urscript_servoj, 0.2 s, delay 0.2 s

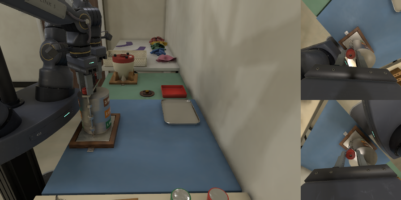R joints -19 36 40 109 -37 66 -168, 301 47 230, 0 0 -100, -93 38 0, 34. L joints 4 -7 22 135 -19 59 97, 252 186 233, -1 0 -100, 93 -38 -1, 35. Torso joints 490. Base. Camera 704 -469 502, -27 85 -45, 95 31 1
servoj([-0.3358, 0.6274, 0.7030, 1.9095, -0.6448, 1.1504, -2.9338]) # right
rq_move(176) # right
servoj([0.0746, -0.1233, 0.3873, 2.3630, -0.3358, 1.0363, 1.6877]) # left
rq_move(174) # left
set_torso([0.490])
set_base([0.000, 0.000, 0.0000])

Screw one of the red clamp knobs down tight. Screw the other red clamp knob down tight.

servoj([-0.3354, 0.6281, 0.7030, 1.9090, -0.6446, 1.1511, -2.9359]) # right
rq_move(201) # right
servoj([0.0742, -0.1205, 0.3882, 2.3633, -0.3363, 1.0348, 1.6912]) # left
rq_move(207) # left
set_base([0.000, 0.000, -0.0001])
